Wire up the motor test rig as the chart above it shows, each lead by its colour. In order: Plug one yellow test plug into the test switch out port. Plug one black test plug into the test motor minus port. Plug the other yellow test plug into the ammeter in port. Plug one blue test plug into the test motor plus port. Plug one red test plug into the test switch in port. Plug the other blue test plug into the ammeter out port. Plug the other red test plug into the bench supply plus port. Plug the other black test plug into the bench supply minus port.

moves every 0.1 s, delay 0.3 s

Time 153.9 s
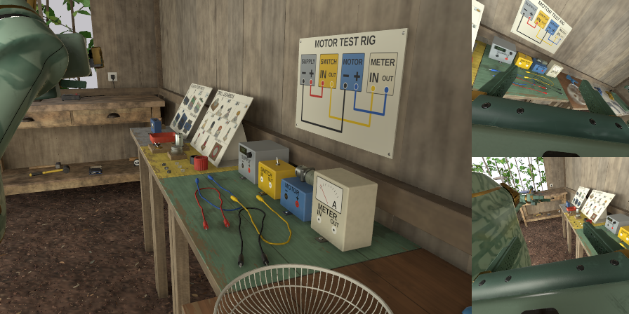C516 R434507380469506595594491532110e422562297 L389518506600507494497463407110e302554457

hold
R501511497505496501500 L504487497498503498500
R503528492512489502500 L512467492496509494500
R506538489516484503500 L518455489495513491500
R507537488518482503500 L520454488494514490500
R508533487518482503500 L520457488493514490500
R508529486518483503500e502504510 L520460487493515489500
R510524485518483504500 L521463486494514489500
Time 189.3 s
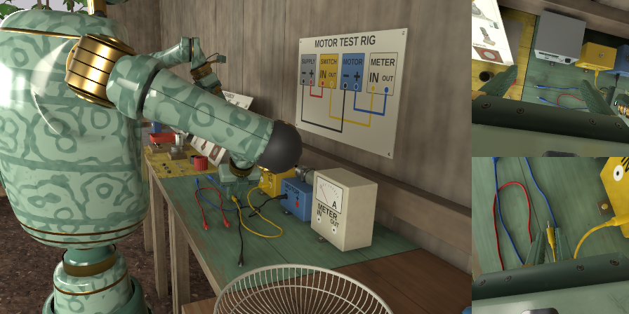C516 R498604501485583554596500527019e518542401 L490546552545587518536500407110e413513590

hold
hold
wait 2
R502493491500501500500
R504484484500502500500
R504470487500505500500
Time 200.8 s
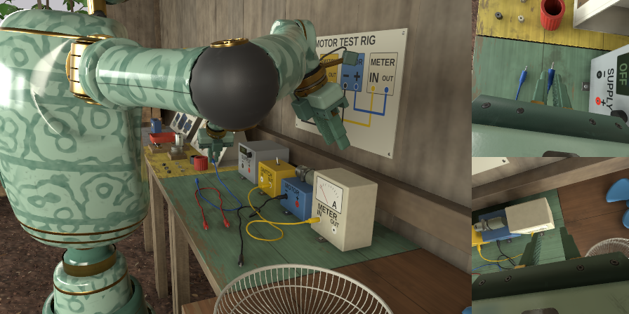C516 R550546422548586519536501407034e500512343 L482588544488585552597500522010e451517574

L520499461500519500500e520510475
L520500461500519499500
L520500461500519499500
L519500461500519500500
L519500460499519500500
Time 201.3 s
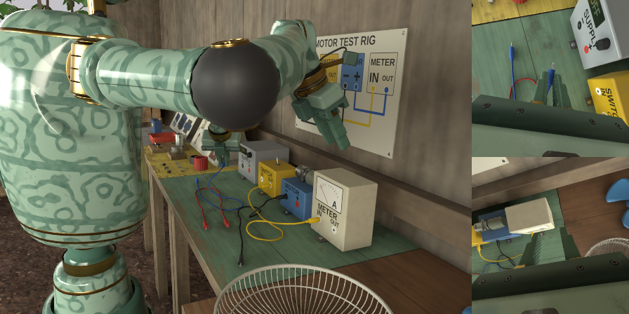C516 R550546422548586519536501407034e500512343 L492587524506584554599501488010e464518561

L519500460499519499500e510516476
L519500460500520499500e508518476
L519499460500520499500e507518476
L520499460500519499500e506517474
L519500460500519499500e504518476
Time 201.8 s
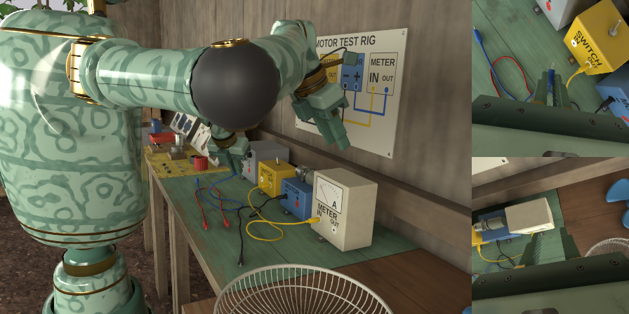C516 R550546421548586519536501407034e500512343 L504587502525584548588500452010e473525544

L519500460499519499500e502518476
L518500459499519500500e501517476
L519499459500520499500e500515476
L519501461500520499500
L519506465499519499500
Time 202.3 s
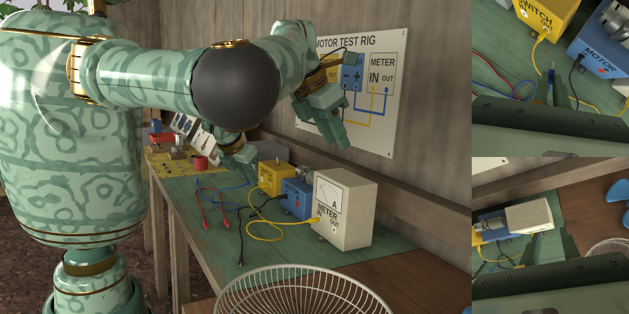C516 R550546421548586519536501407034e500512343 L514587480540584536567501425010e475534530

L517514476499516499500
L516521487499513499500
L516522497500509499500
L514518503500505499500
L509510504
